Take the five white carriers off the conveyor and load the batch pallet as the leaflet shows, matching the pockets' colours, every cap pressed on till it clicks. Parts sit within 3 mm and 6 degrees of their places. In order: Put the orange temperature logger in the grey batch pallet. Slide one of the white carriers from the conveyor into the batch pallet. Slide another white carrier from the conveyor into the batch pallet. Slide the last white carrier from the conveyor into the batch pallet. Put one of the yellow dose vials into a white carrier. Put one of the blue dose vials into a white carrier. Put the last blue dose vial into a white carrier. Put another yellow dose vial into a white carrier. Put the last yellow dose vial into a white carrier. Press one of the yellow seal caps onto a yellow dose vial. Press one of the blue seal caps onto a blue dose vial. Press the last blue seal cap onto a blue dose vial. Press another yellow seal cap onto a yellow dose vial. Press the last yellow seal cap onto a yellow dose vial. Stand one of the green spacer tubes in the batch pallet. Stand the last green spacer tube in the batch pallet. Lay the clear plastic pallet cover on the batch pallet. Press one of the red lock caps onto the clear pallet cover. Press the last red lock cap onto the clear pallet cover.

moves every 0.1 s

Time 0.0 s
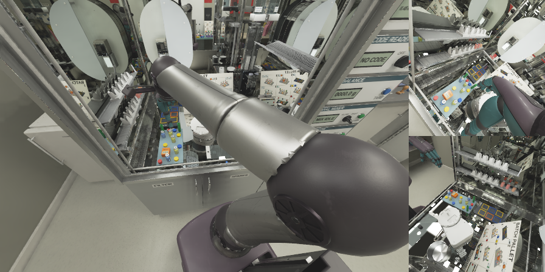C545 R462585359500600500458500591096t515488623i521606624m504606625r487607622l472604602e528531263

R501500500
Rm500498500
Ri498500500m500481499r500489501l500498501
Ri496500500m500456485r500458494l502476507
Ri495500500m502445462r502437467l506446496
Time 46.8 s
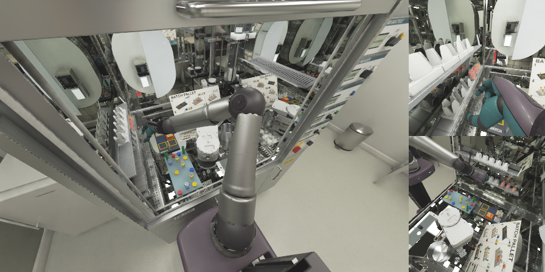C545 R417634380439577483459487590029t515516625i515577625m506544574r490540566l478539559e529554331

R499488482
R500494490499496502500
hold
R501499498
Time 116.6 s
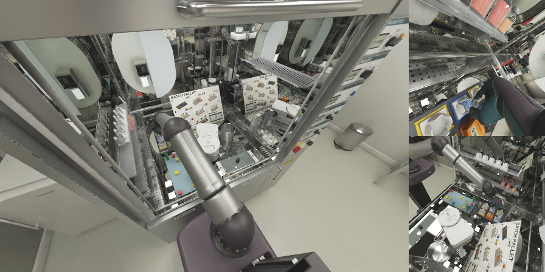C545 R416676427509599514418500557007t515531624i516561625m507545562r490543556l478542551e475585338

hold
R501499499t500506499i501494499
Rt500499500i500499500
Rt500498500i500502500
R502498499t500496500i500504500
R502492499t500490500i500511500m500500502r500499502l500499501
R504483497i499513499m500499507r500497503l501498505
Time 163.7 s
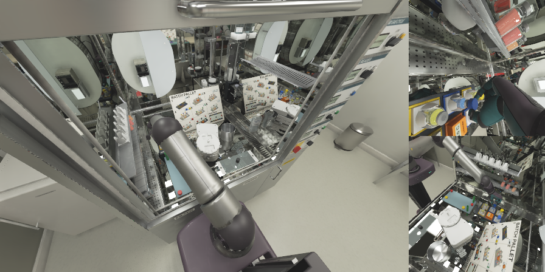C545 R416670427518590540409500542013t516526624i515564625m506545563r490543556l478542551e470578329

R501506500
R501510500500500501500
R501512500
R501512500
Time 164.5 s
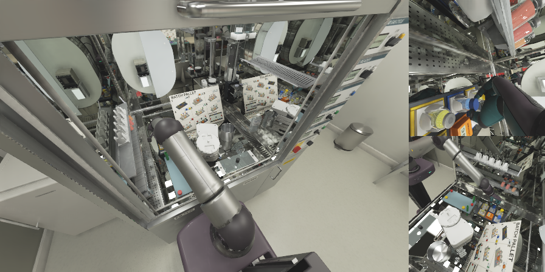C545 R416675427517590540409499542013t515526624i515564625m506545563r490543556l478542551e470581332

Rt502513497i502487496
Rt502515496i502486495
Rt503517496i503484495
Rt503519495i503483495
Rt502514496i502487496
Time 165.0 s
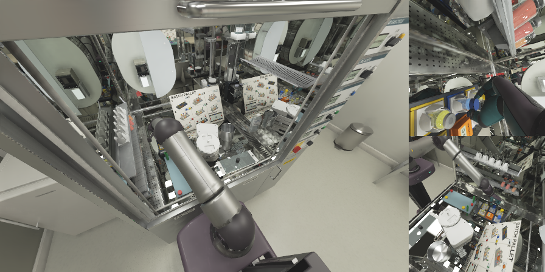C545 R416675427517590540409499542012t515527624i516563625m506545563r490543556l478542551e470581332

R502501499t500504499i500495499
R501500499t500498500i500501500
Rt500497500i500503500
R502498499t500495500i500505500
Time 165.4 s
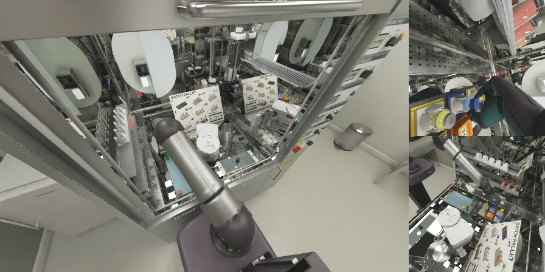C545 R416675427518590540409499542015t515525624i515565625m506545563r490543556l478542551e470581332

R502491499t500489500i500513500m500499505r500498503l500500503
R505482496t500492500i500511500m500499506r500499503l500499503
R515472488501500500500m500500507r500498507l501498506
R527467478502500499500m500500506r500500504l500499504
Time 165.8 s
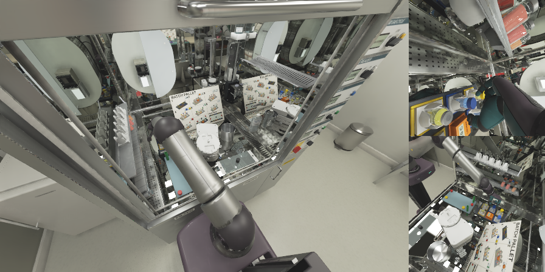C545 R417671426518590540409499542029t515516624i515577625m506544569r490541560l478540554e471577330

R541470466503500499500m500500505r500500504l500500503
R550479457503500498500r500500502l500500502
R556488452503500498500m500500502r500500502
R558493449503500498500
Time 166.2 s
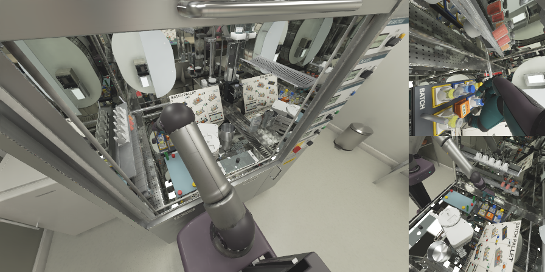C545 R431664415519588543409499542030t515516624i515577625m506544574r490541564l478540558e483560325

R560496449503500498500r500499501l500500501
R560497448503500498500r500499501
R560499449503499497500e554472488
R559502449503499497500r500500501l501499501
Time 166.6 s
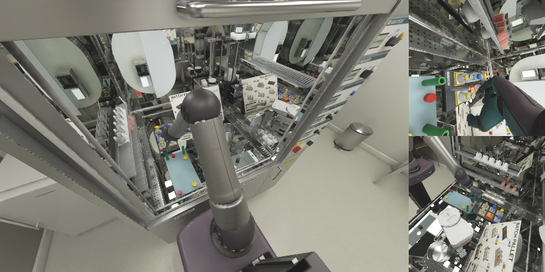C545 R449662399521586546409499542030t515516624i515577625m506544574r490540565l478540559e500549321

R555513453503500498500
R548525458502500498500
R535540469
R522548480501500499500
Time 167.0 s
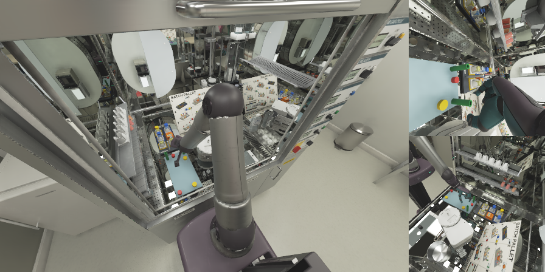C545 R465669386523584549409500542030t515516624i515577625m506544574r490540566l479539560e512547323

R511546489
R506536494
R503522497e501518520
hold
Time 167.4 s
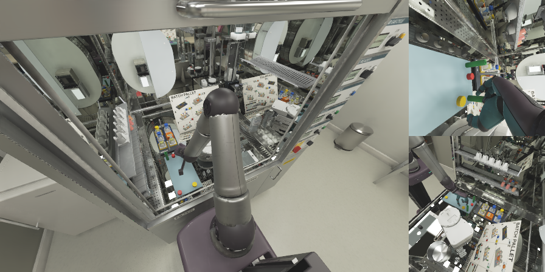C545 R467681383523584549409500542030t515516624i515577625m506544574r490540566l479539560e512555332

hold
hold
hold
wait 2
R499508500t500505500i500496500
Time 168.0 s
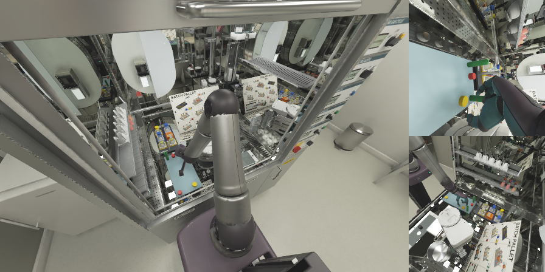C545 R467683383523584549409500542030t515516624i515577625m506544574r490540566l479539560e512556333

R497517500
R497522500i500496500
R498521500t500504500i500496500
R500515499i500496500
